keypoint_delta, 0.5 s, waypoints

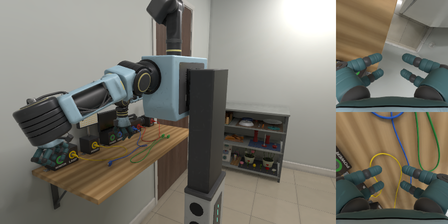R -243 399 1044, 1 100 0, 70 0 -72, 33, tips 19 -25 109, 19 25 109, -19 24 110, -19 -24 109. L -437 371 702, 0 100 -1, -17 -1 -99, 34, tips 19 25 109, 19 -25 110, -19 -25 110, -19 25 110. Base. Camera 472, 0 22 97, 100 0 0

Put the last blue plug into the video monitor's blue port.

R459526381488500469510500528t500500500i500500500m500500499r500500500 L500500500499500495500500504t500501500i500500500m500500500r500500500 B500500500
